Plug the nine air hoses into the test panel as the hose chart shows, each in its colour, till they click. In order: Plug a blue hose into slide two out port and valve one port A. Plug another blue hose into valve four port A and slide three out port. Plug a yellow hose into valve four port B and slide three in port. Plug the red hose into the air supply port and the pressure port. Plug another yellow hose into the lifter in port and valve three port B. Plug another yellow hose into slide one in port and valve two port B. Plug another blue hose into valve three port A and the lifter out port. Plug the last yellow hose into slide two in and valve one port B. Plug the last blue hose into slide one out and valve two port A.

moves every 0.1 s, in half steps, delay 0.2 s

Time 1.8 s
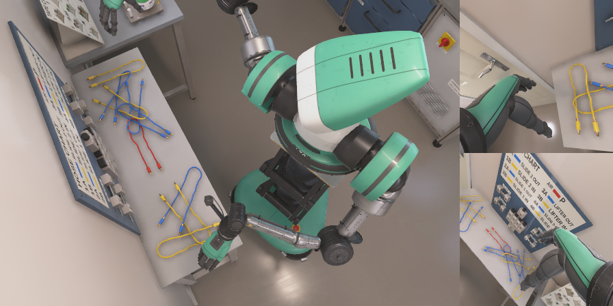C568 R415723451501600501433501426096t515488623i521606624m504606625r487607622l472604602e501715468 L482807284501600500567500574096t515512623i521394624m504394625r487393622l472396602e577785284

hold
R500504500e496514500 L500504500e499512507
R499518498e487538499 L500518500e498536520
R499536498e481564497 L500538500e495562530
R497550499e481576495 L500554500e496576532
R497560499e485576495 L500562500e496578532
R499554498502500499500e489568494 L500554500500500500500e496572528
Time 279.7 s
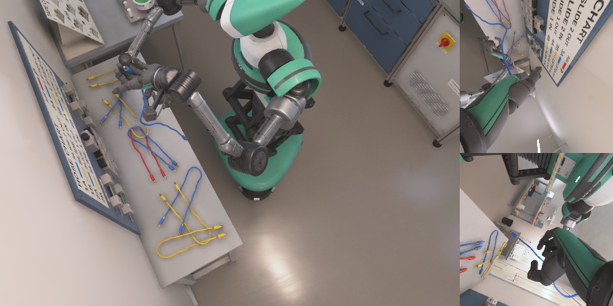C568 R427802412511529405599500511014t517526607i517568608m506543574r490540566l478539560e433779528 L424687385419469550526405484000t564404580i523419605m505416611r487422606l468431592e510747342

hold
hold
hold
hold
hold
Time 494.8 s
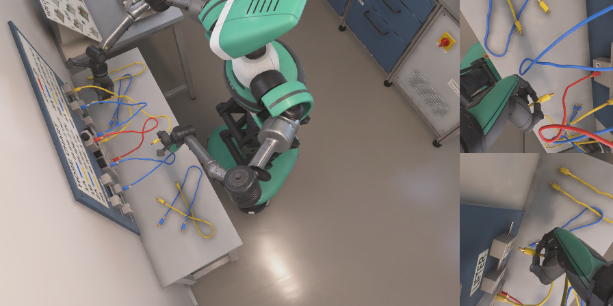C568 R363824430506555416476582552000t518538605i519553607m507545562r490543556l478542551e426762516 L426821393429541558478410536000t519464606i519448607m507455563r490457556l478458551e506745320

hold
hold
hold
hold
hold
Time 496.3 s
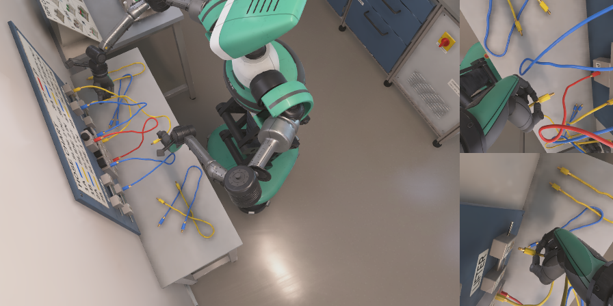C568 R363824430506555416476582552000t518538605i519553607m507545562r490543556l478542551e426762516 L426821393429541558478410536000t519464606i519448607m507455563r490457556l478458551e506745320

hold
hold
hold
hold
hold
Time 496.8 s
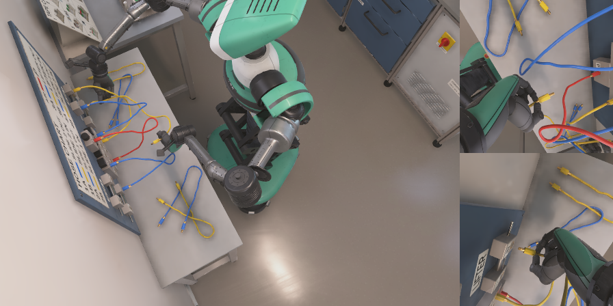C568 R363824430506555416476582552000t518538605i519553607m507545562r490543556l478542551e426762516 L426821393429541558478410536000t519464606i519448607m507455563r490457556l478458551e506745320

hold
hold
hold
hold
hold
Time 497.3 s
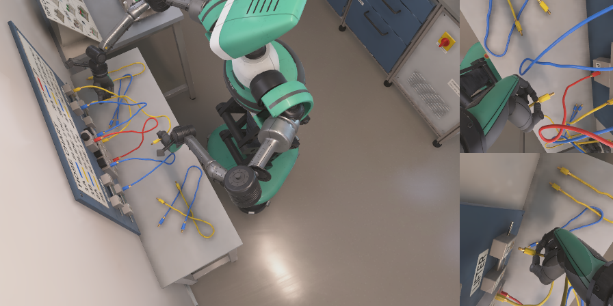C568 R363824430506555416476582552000t518538605i519553607m507545562r490543556l478542551e426762516 L426821393429541558478410536000t519464606i519448607m507455563r490457556l478458551e506745320

hold
hold
hold
hold
hold
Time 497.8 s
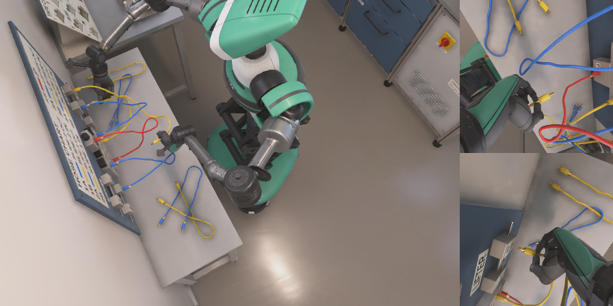C568 R363824430506555416476582552000t518538605i519553607m507545562r490543556l478542551e426762516 L426821393429541558478410536000t519464606i519448607m507455563r490457556l478458551e506745320

hold
hold
hold
hold
hold
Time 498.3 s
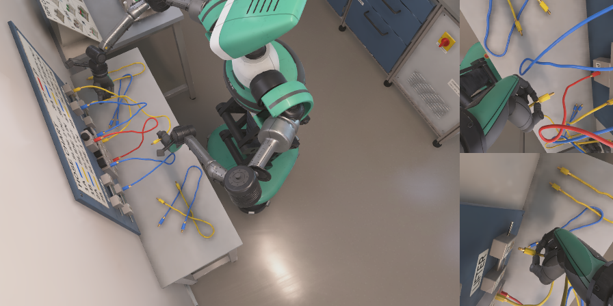C568 R363824430506555416476582552000t518538605i519553607m507545562r490543556l478542551e426762516 L426821393429541558478410536000t519464606i519448607m507455563r490457556l478458551e506745320

hold
hold
hold
hold
hold
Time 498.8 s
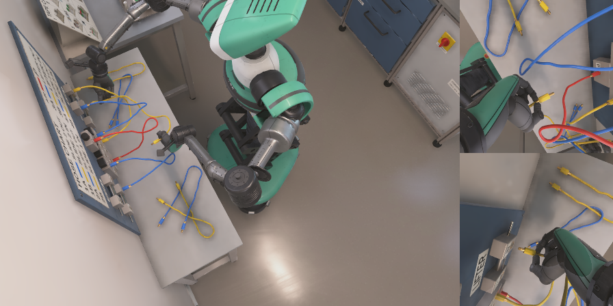C568 R363824430506555416476582552000t518538605i519553607m507545562r490543556l478542551e426762516 L426821392429541558478410536000t519464606i519448607m507455563r490457556l478458551e506745320

hold
hold
hold
hold
hold
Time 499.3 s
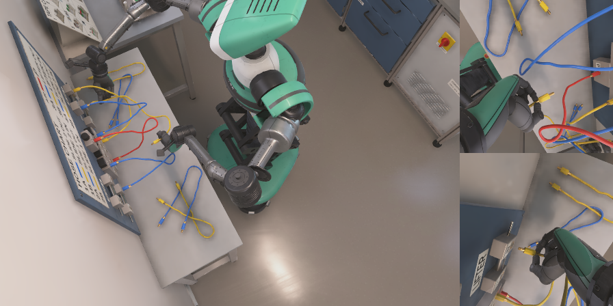C568 R363824430506555416476582552000t518538605i519553607m507545562r490543556l478542551e426762516 L426821393429541558478410536000t519464606i519448607m507455563r490457556l478458551e506745320

hold
hold
hold
hold
hold
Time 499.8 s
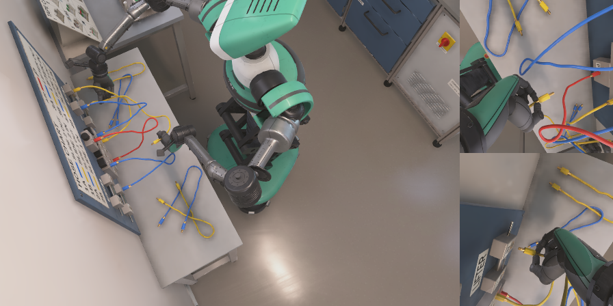C568 R363824430506555416476582552000t518538605i519553607m507545562r490543556l478542551e426762516 L426821393429541558478410536000t519464606i519448607m507455563r490457556l478458551e506745320

hold
hold
hold
hold
hold
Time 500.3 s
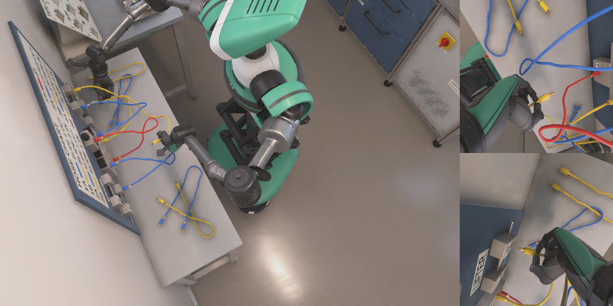C568 R363824430506555416476582552000t518538605i519553607m507545562r490543556l478542551e426762516 L426821393429541558478410536000t519464606i519448607m507455563r490457556l478458551e506745320

hold
hold
hold
hold
hold
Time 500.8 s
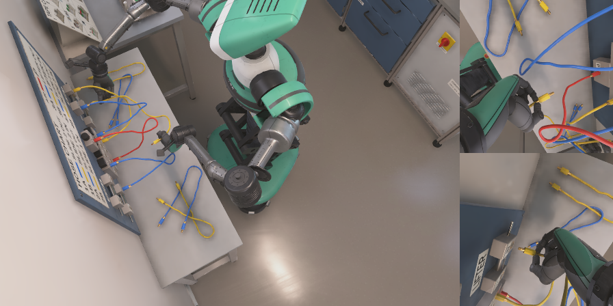C568 R363824430506555416476582552000t518538605i519553607m507545562r490543556l478542551e426762516 L426821393429541558478410536000t519464606i519448607m507455563r490457556l478458551e506745320

hold
hold
hold
hold
hold
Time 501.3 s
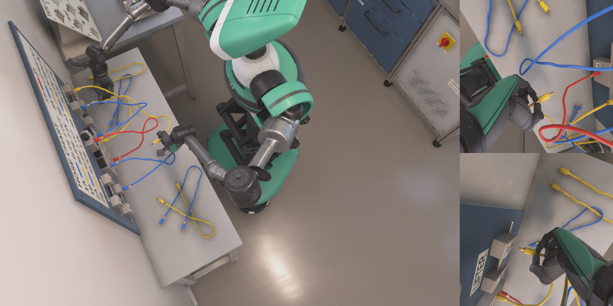C568 R363824430506555416476582552000t518538605i519553607m507545562r490543556l478542551e426762516 L426821393429541558478410536000t519464606i519448607m507455563r490457556l478458551e506745320

hold
hold
hold
hold
hold
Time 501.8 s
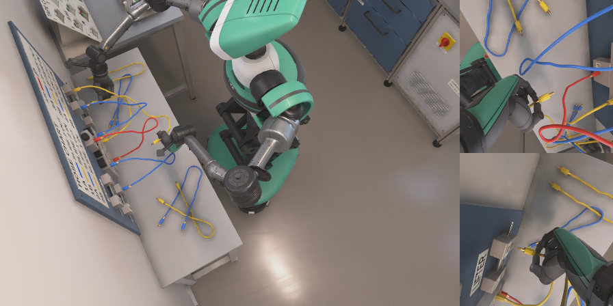C568 R363824430506555416476582552000t518538605i519553607m507545562r490543556l478542551e426762516 L426821393429541558478410536000t519464606i519448607m507455563r490457556l478458551e506745320

hold
hold
hold
hold
hold
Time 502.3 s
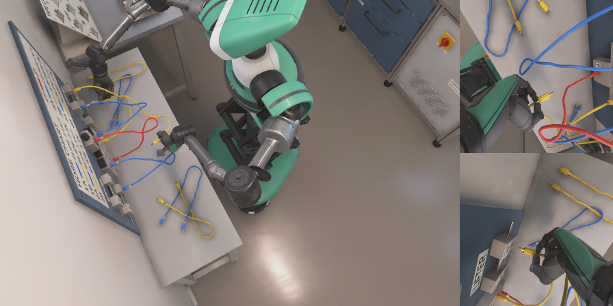C568 R363824430506555416476582552000t518538605i519553607m507545562r490543556l478542551e426762516 L426821393429541558478410536000t519464606i519448607m507455563r490457556l478458551e506745320

hold
hold
hold
hold
hold
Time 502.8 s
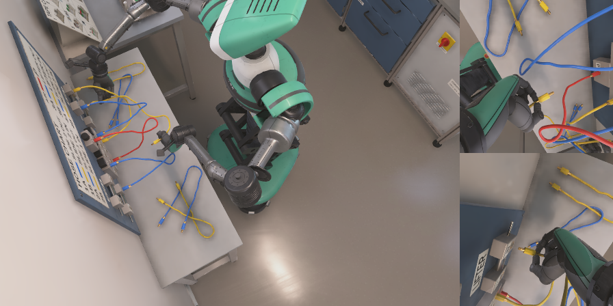C568 R363824430506555416476582552000t518538605i519553607m507545562r490543556l478542551e426762516 L426821393429541558478410536000t519464606i519448607m507455563r490457556l478458551e506745320

R498500496501506497500
R497500493502512495500
R497500488503518492500
R497502488505520491500
R497502488503516492500
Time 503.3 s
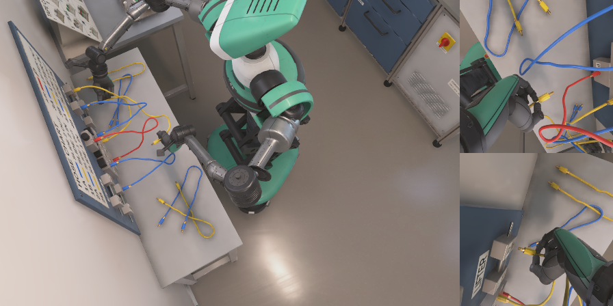C568 R362824430502555417480582554000t518538605i519553607m507545562r490543556l478542551e425762515 L426821393429541558478410536000t519464606i519448607m507455563r490457556l478458551e506745320

R496500491502512495500
R491500493
R488500492502502499500
R488500492
R489498494
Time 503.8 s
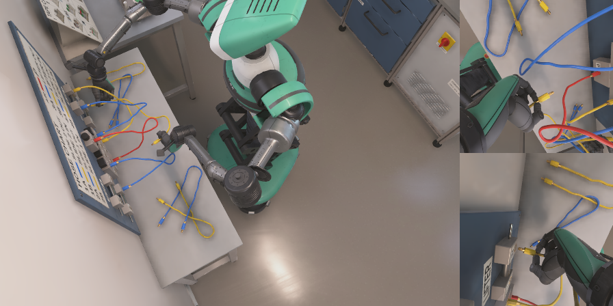C568 R360824427496557418490581558000t518538605i519553607m507545562r490543556l478542551e424762511 L426821393429541558478410536000t519464606i519448607m507455563r490457556l478458551e506745320

R491496499
R491492504
R488490507 L500500500
R488488507
R486488508
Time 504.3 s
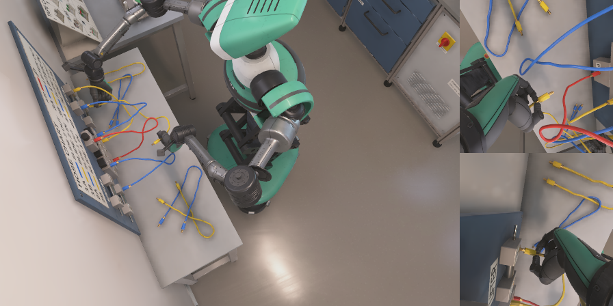C568 R359824427496558418490581558000t518538605i519553607m507545562r490543556l478542551e423762510 L426821393429541558478409536000t519464606i519448607m507455563r490457556l478458551e506745320

R488488507
R486492503
R489496500
R486496493
R481496491
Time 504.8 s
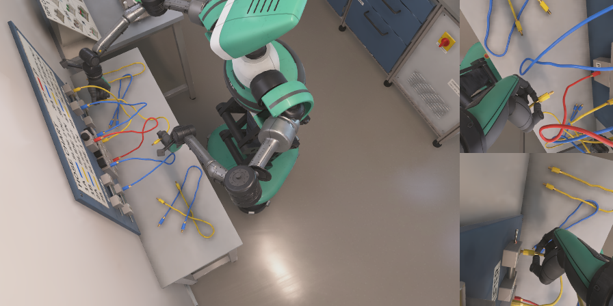C568 R357822429496558419490581558000t518538605i519554607m507545562r490543556l478542551e423762510 L426821393429541558478410536000t519464606i519448607m507455563r490457556l478458551e506745320

R475496487t503520487
R472494485
R472492485
hold
R480494493
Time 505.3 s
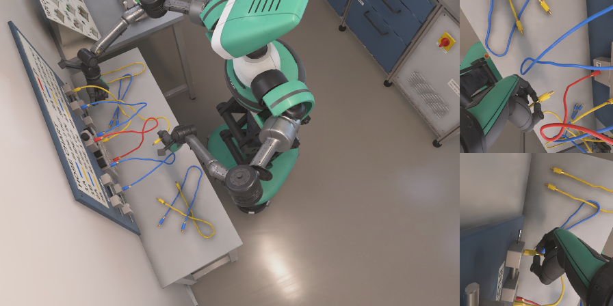C568 R356822427497558419491581558000t517539604i519554606m507545562r490543556l478542551e422762507 L426821393429540558478409536000t519464606i519448607m507455563r490457556l478458551e506745320

hold
hold
hold
hold
hold
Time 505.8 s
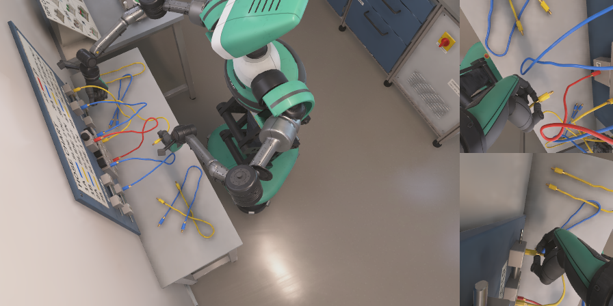C568 R355822427496558419491581558000t517539604i519554606m507545562r490543556l478542551e422762507 L426821393429540558478409536000t519464606i519448607m507455563r490457556l478458551e506745320

hold
hold
R488494496
R496494500
R502494504
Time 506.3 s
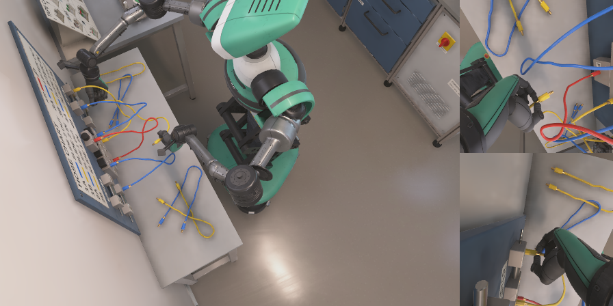C568 R355822427496558419491581558000t517539604i519554606m507545562r490543556l478542551e422762507 L426821393429540558478409536000t519464606i519448607m507455563r490457556l478458551e506745320

R507494506
R507494506
hold
hold
hold
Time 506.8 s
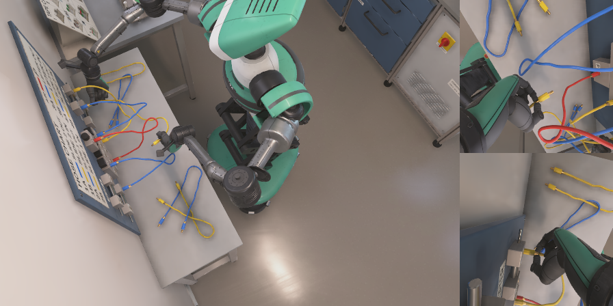C568 R356822428496558418490581558000t517539605i519554607m507545562r490543556l478542551e423762510 L425821392429541558478410536000t519464606i519448607m507455563r490457556l478458551e506745320

hold
hold
hold
hold
hold
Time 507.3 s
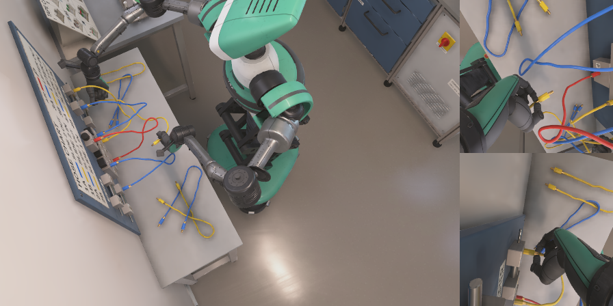C568 R356821428497558418490581558000t517539605i519554607m507545562r490543556l478542551e423762509 L425821392429541558478410536000t519464606i519448607m507455563r490457556l478458551e506745320

hold
hold
R506496504
hold
hold
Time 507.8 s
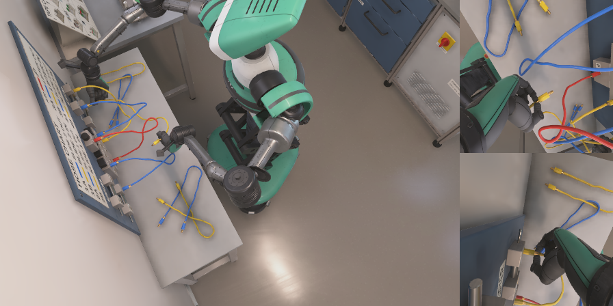C568 R356821428497558418490581558000t517539605i519554607m507545562r490543556l478542551e423762509 L426821392429541558478410536000t519464606i519448607m507455563r490457556l478458551e506745320

hold
hold
hold
hold
hold
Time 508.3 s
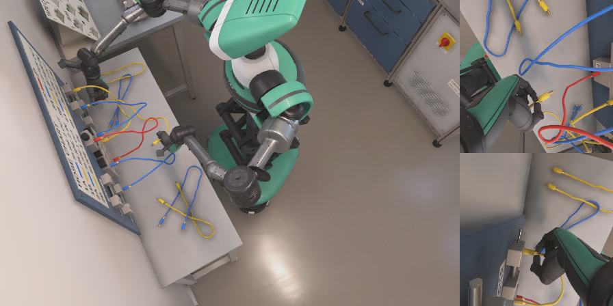C568 R356821428497558418490581558000t517539605i519554607m507545562r490543556l478542551e423762509 L425821392429541558478410536000t519464606i519448607m507455563r490457556l478458551e506745320

hold
hold
R503498501 L476500499503502503500
R500500500t503514491i503486490m500500502r500499501l500500501 L445502497509504507500
R503500501t501502498i500498497m500498507r500498504l501499503 L416504496513506510500
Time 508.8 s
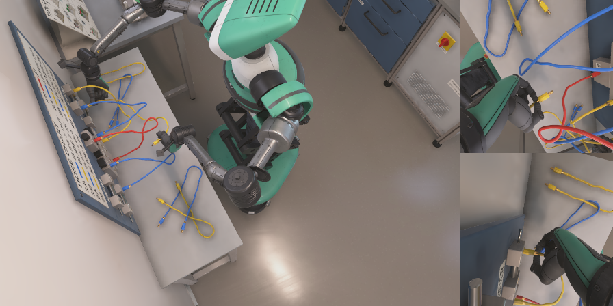C568 R356821428497558418490581558000t517539605i519554607m507545562r490543556l478542551e423762509 L425821392429541558478409536000t519464606i519448607m507455563r490457556l478458551e506745320

R505498502t501493503i499509501m500499507r500498508l501498507 L404506494515508511500e462526522
R508498503t501491502i499511501r500499506l500498505 L396506493516510513500e459530526
R508496508t500490502i498511501m499500503r500499504 L396504493516510513500
R510486524t500495500i499505500m499500506r500500504l500500502 L404504492515508511500t502477485i505520485
R515470541t500499500i500501500m500500505r500500505 L416504489512506508500
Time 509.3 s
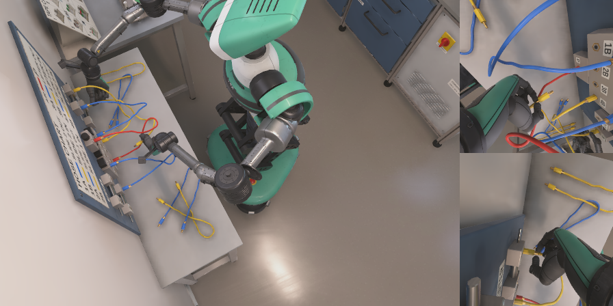C568 R357821428496558418490581558009t518530607i518564608m507544570r490540563l478539557e423762510 L400823392431526567489404525000t519464606i519448607m507455563r490457556l478458551e496753325

R535458559i500498500m500500502r500500503l501500502 L436506485507502506500
R557452565499500498500t500498500i500501500r500500501 L453504485
R580444558500504489500r500500499 L476502488501500502500
R596434538498508479500
R602428501496514463500m500500501
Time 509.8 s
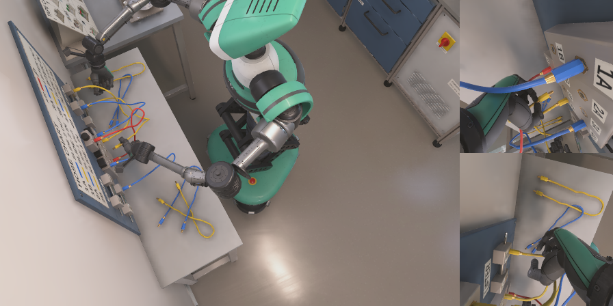C568 R365813440496558418491581558012t518528607i517566608m506543574r490540567l479539559e432758525 L386824389432519570493402520000t519464606i519448607m507455563r490457556l478458551e491763331

R602426469492518449500
R601426450492520443500e492482490
R601426445493520442500
R602424447493522442500
R603424447493522440500
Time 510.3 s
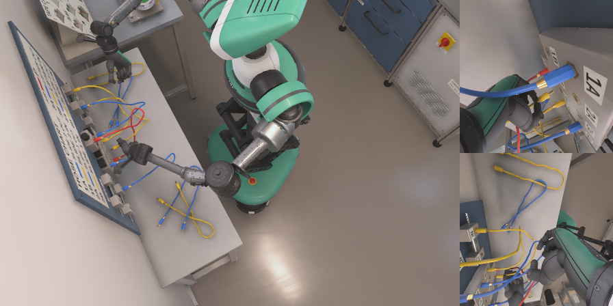C568 R393793435504553415534579551014t518527607i517567608m506543575r490540567l479539559e434754528 L385824388432519570493402520000t519464606i519448607m507455563r490457556l478458551e491763331

R602422447491522441500
R602422447491520441500
R600424448491520441500
R600424448491522441500
R600424448491522441500
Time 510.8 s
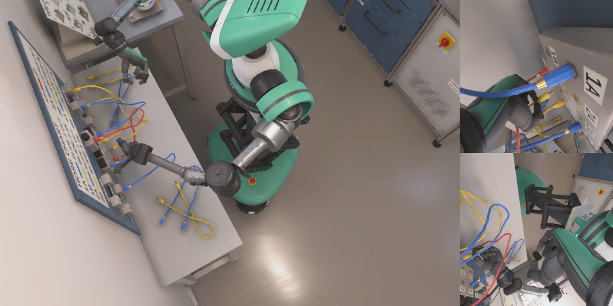C568 R416776423510545411573558537014t518527607i517567608m506543575r490540567l479539559e433753526 L385824388432519570493402520000t519464606i519448607m507455563r490457556l478458551e491763331

R600424448491522441500e500494500
R598428449492522443500e503490503
R590432452491520447500
R573442461491516458500
R552460474493512468500
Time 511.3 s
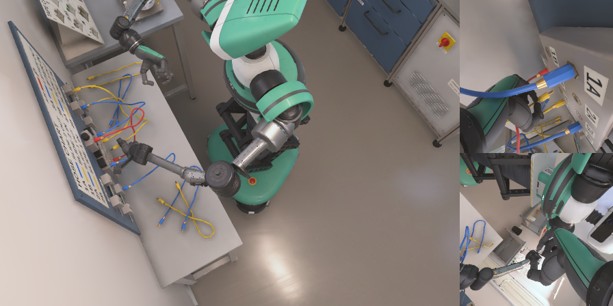C568 R440757410511535407597518518014t518527607i517567608m506543575r490540567l479539559e433751527 L385824388432519570493402520000t519464606i519448607m507455563r490457556l478458551e491763331

R529478486497506482500
hold
R501498497
hold
hold
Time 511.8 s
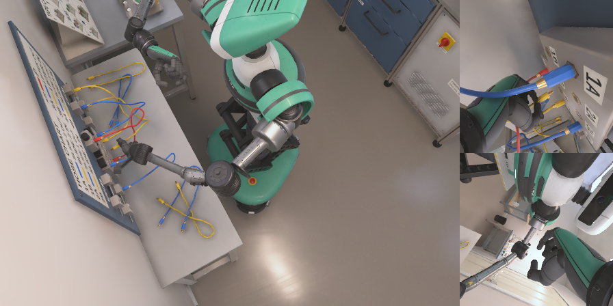C568 R449750406510530405599500510014t518527607i517567608m506543575r490540567l479539559e433751527 L385824388432519570493402520000t519464606i519448607m507455563r490457556l478458551e491763331

hold
hold
hold
hold
hold
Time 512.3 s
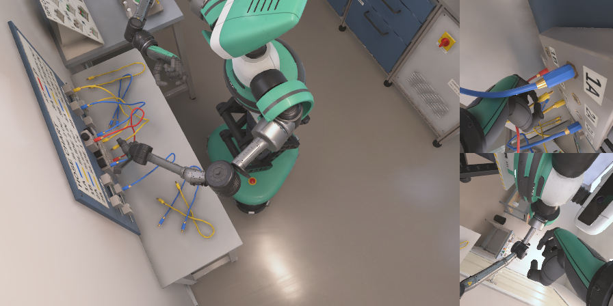C568 R449750406510530405599500510014t518527607i517567608m506543575r490540567l479539559e433751527 L385824388432519570493402520000t519464606i519448607m507455563r490457556l478458551e491763331

hold
hold
hold
hold
hold
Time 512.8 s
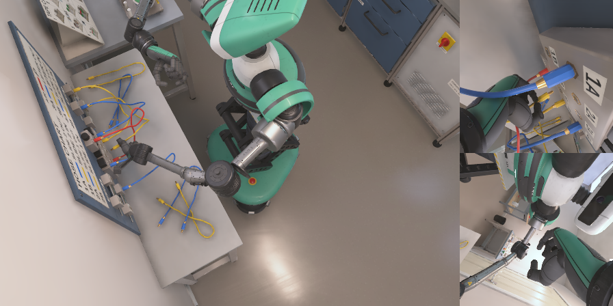C568 R449750406510530405599500510014t518527607i517567608m506543575r490540567l479539559e433751526 L385824388432519570493402520000t519464606i519448607m507455563r490457556l478458551e491763331

hold
hold
hold
hold
hold
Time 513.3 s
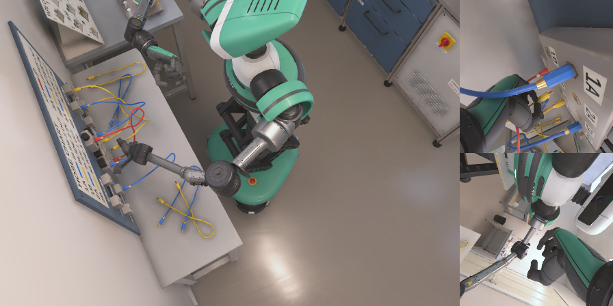C568 R449750406510530405599500510014t518527607i517567608m506543575r490540567l479539559e433751526 L385824388432519570493402520000t519464606i519448607m507455563r490457556l478458551e491763331

hold
hold
hold
hold
hold
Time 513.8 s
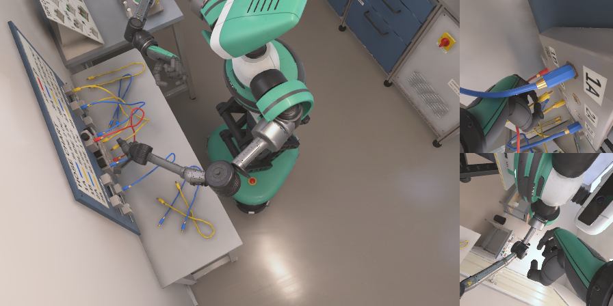C568 R449750406510530405599500510014t518527607i517567608m506543575r490540567l479539559e433751526 L385824388432519570493402520000t519464606i519448607m507455563r490457556l478458551e491763331

hold
hold
hold
hold
hold
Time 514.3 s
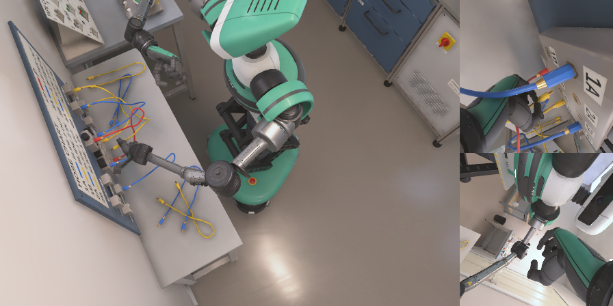C568 R449750406510530405599500510014t518527607i517567608m506543575r490540567l479539559e433751526 L385824388432519570493402520000t519464606i519448607m507455563r490457556l478458551e491763331

hold
hold
hold
hold
hold
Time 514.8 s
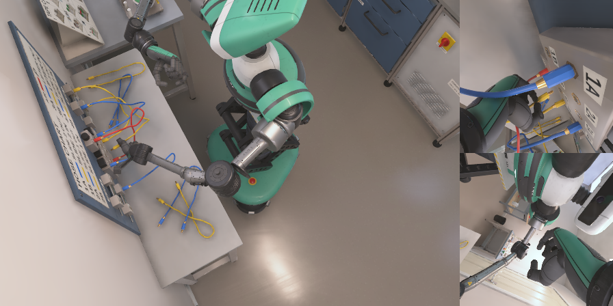C568 R449750406510530405599500510014t518527607i517567608m506543575r490540567l479539559e433751526 L385824388432519570493402520000t519464606i519448607m507455563r490457556l478458551e491763331

hold
hold
hold
hold
hold
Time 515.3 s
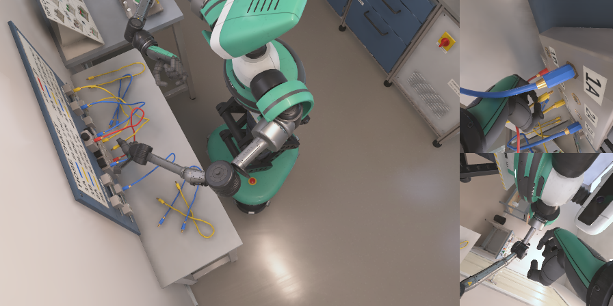C568 R449750406510530405599500510014t518527607i517567608m506543575r490540567l479539559e433751526 L385824388432519570493402520000t519464606i519448607m507455563r490457556l478458551e491763331

hold
hold
hold
hold
hold
